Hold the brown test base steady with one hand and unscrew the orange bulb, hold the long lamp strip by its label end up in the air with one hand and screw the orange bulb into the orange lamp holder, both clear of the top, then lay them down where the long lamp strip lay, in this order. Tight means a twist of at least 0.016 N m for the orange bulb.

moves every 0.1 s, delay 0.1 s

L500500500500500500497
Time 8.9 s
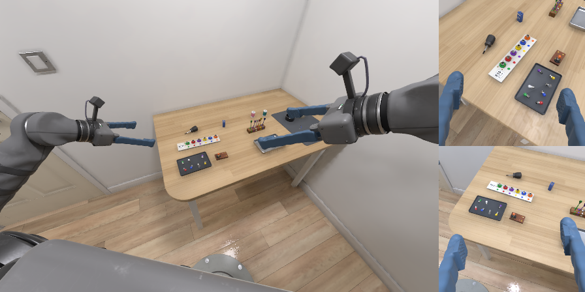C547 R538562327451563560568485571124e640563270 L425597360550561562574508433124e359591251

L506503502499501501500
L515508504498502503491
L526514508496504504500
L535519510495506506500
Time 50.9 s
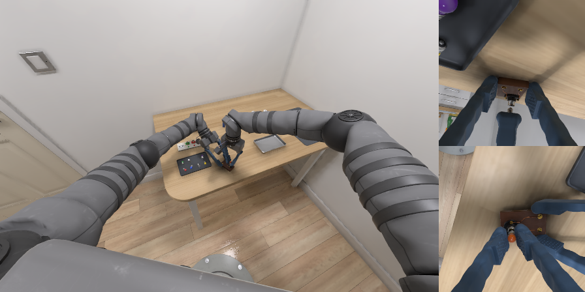C547 R515651364500600500418500558009e576556315 L507658369554569452567500574039e438592328

R500493501
R501487501
R506481503500504500500
R514479506500509500500 L500502500500500500513
R524481510500516500500
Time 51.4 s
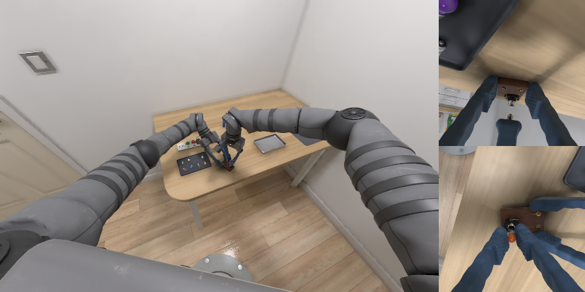C547 R516648364500600500419500558009e577554315 L507658369554569452567500574039e438592328

R532484514500521500500 L500501500501500501500
R537488515500524500500 L500501500503500504500
R540490517500525500500 L500502500506500507500
R541490517500526500500 L499502499509500511500
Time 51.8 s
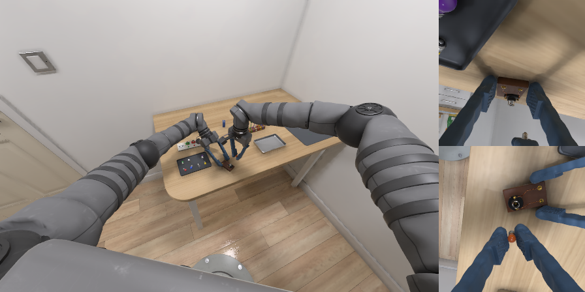C547 R524643368500600500431500573009e582551314 L507658370553570452567500574050e438592328

R540490517500526500500 L499502499513500515500
R541490517500527500500 L499502499516500517500
R540491517500527500500 L499502500517499518500
R541491517500527500500 L499502501517499518500
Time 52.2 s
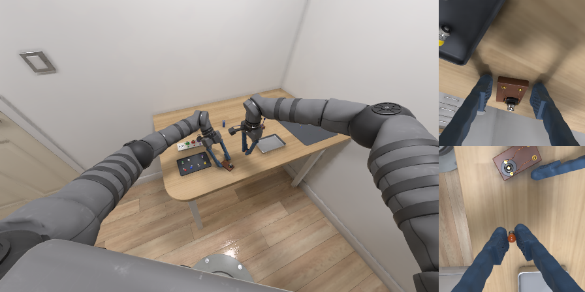C547 R537639373500600500454500589009e588550312 L507658369542582461567500574052e432592327

R540491517500526500500 L500501501517499518500
R541490517500526499500 L500502501517500519500
R539490516500525499500 L500502501517500519500
R533492514500522499500 L500502500517501519500
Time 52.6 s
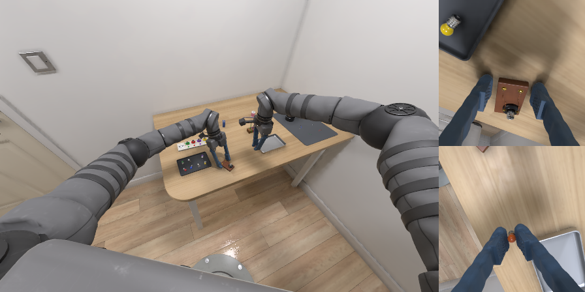C547 R549637378500600500481500598009e593549310 L507659369524595478567500575052e429590328

R526494510501517500500 L500502500516500518500
R515497506501510500500 L500503500513500514500
L500503500509500510500
L500503500505500506500
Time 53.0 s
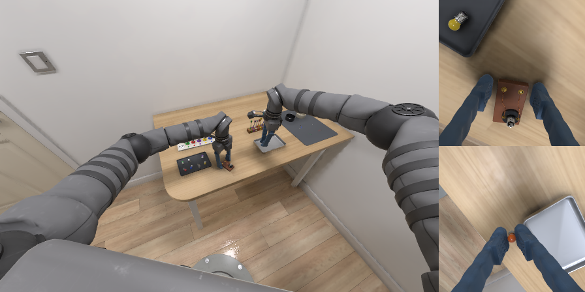C547 R558634382500600500502500600009e595549310 L507660369505600495567500574052e432586330

R501500501
hold
L500502500500500500490
L500502500500500500490
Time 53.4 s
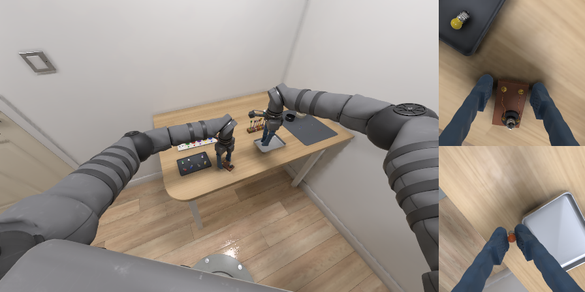C547 R559634382500600500503500600009e595549310 L507660369500600500567500574052e434585330

L500502500500500500490
hold
L500502500500500500487
hold
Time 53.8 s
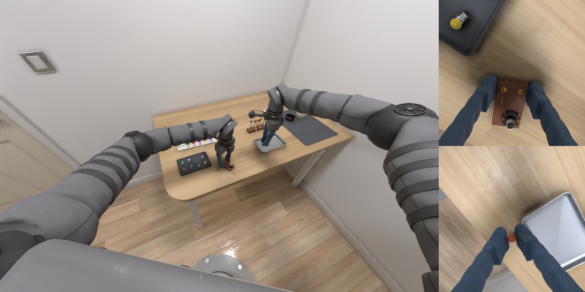C547 R559634382500600500503500600009e595549310 L507660370500600500567500574039e434585330

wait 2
L500501500
L500496500
L500490500500502500500
L500488502500507500500
L500489504499514499500
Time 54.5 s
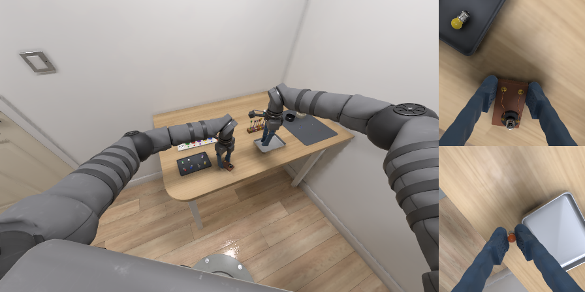C547 R559634382500600500503500600009e595549309 L507659369500600500567500574039e434585330

L500494505499519500500
L500497505499523500500
L501498506500524500500
L501499506500525500500
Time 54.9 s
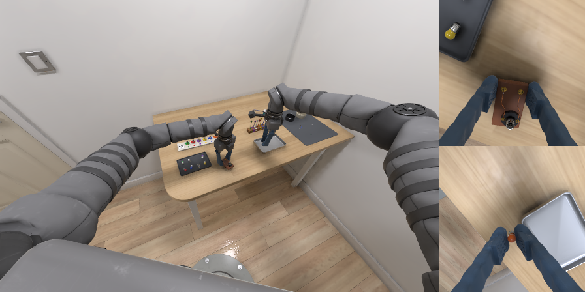C547 R559634382500600500503500600009e595549309 L507657371500600500579500561039e434582331

L501500506500525500500
L501500506500525500500e503497501
L501499506500525499500
L501499506500525499500
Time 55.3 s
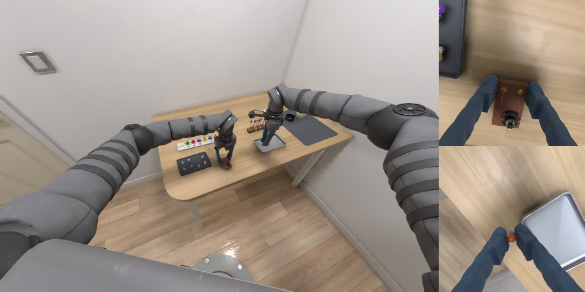C547 R559634382500600500503500600009e595549309 L507657373500600500592500538039e435580332

L501500506500525500500
L501500506500525500500
L501500506500525500500
L500500506500525500500
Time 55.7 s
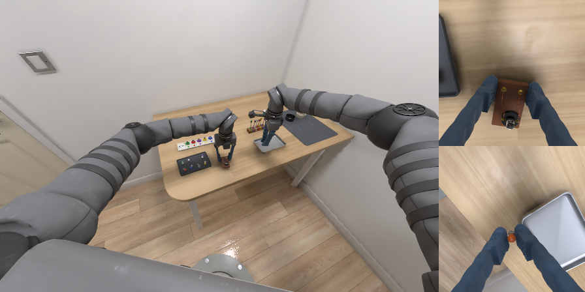C547 R559634382500600500503500600009e595549309 L508656374500600500599500512039e437578333

L500500506500525500500
L500500507501525500500
L501499506500525500500
L500500506500525500500
